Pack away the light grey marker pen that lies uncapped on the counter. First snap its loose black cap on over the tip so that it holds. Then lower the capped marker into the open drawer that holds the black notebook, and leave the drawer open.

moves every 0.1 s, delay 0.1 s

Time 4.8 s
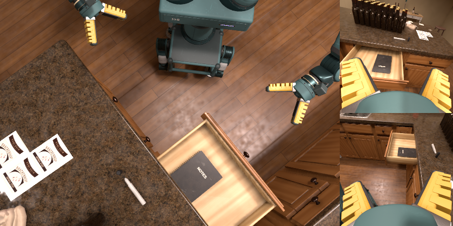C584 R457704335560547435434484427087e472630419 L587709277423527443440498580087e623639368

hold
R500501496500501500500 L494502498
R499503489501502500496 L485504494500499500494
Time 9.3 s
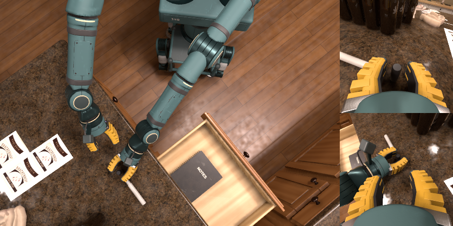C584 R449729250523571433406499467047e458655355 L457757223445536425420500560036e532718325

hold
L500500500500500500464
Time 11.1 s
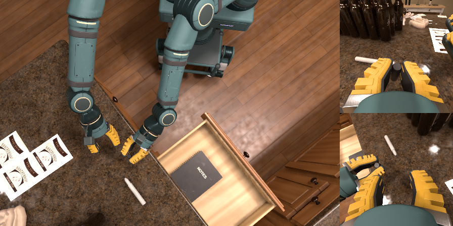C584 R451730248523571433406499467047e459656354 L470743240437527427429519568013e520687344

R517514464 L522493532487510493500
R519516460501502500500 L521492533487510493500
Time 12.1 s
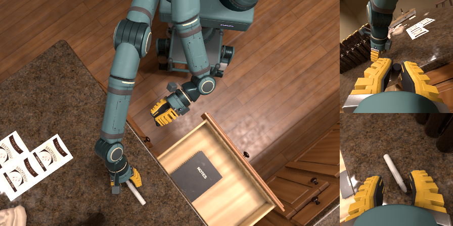C584 R467749212519573435404500472047e476691324 L493734273420513441461563567013e514675365

R501503498 L501501503
hold
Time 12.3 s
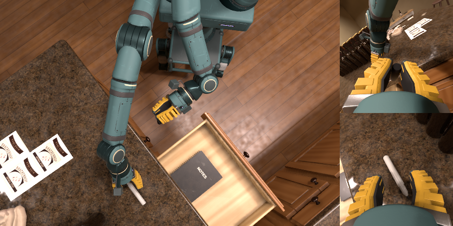C584 R467750211519573434404500472047e477694323 L494734274419513442463565567013e513675365

hold
hold
hold
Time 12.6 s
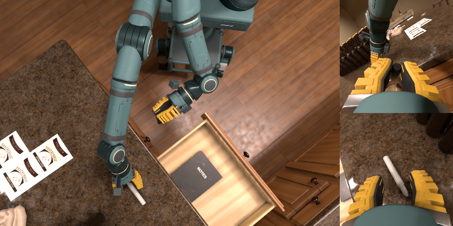C584 R467750211519573434404500473047e477694323 L494734274419513442463565567013e513675365

R501507497500500500497
R502516494
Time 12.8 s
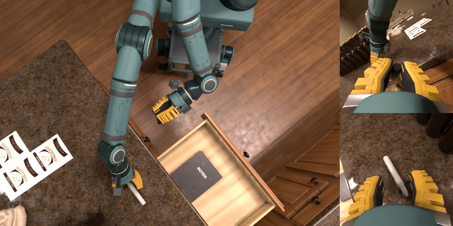C584 R467750211519573434404500473047e477694323 L494734274419513442463564567013e513675365

R502522493
R502519493500500500495
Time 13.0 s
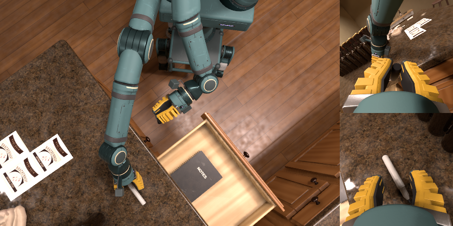C584 R468755209519573434404500472047e478699322 L494734274419513442463564567013e513675365

R502516494
R502513495
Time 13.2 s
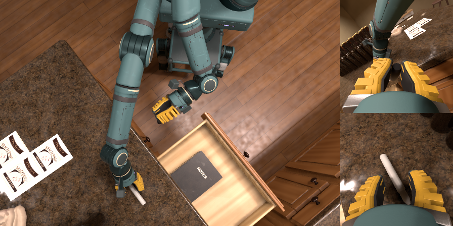C584 R468759208519573434404500472044e478704321 L494734274419513442463564567013e513675365

R501510496
R500505498
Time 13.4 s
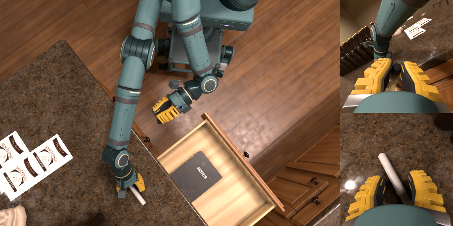C584 R469761207519573434404500472044e478710320 L494734274419513442463564567013e513675365

hold
hold
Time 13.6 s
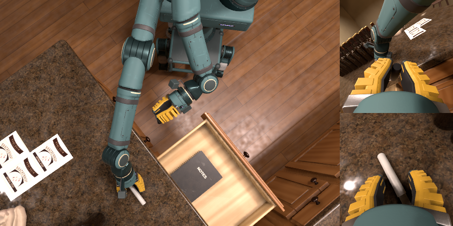C584 R469762207519573434404500472044e478712320 L494734274419513442463564567013e513675365

R501502499500500500490
R501502499500500500490
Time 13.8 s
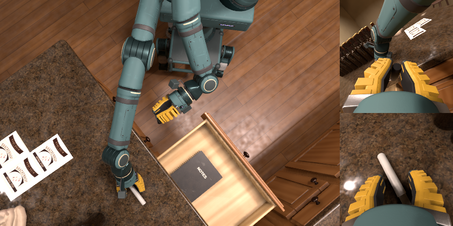C584 R469762207519573434404500472044e478712320 L494734274419513442463564567013e513675365

R501502500500500500490
hold
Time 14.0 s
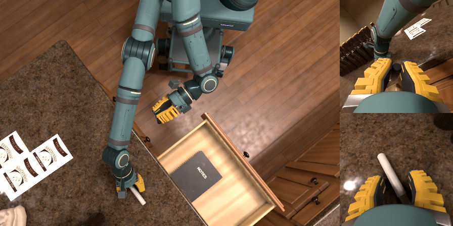C584 R469762207519573434404500472044e478712320 L494734274419513442463564567013e513675365

hold
R500503499500500500463
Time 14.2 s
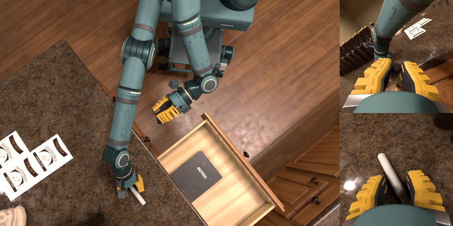C584 R469762207519573434404500472037e478712320 L494734274419513442463564567013e513675365

hold
hold
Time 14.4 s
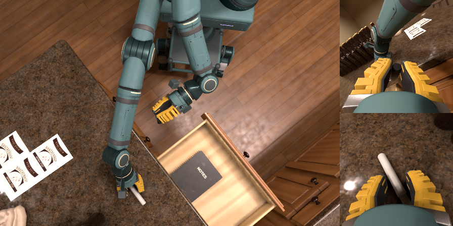C584 R469762207519573434404500472036e478712320 L494734274419513442463565567013e513675365

R500501499
hold
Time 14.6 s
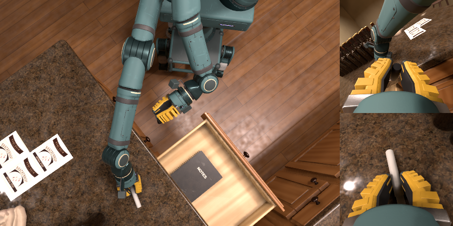C584 R468762207519573434404500473015e478712320 L494734274419513442463564567013e513675365

hold
hold
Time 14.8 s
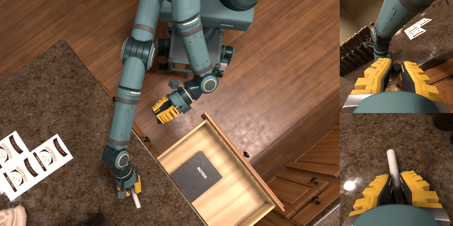C584 R469761207519573434404500472013e478712320 L494734274419513442463564567013e513675365

hold
R501504500
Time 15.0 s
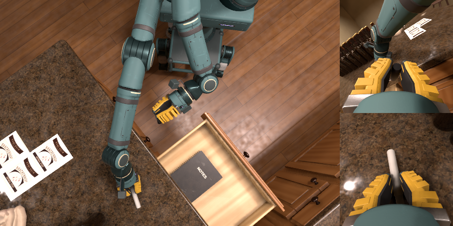C584 R469761207519573434404500472013e478712320 L494734274419513442463564567013e513675365

R501506500
R501506500501500500500
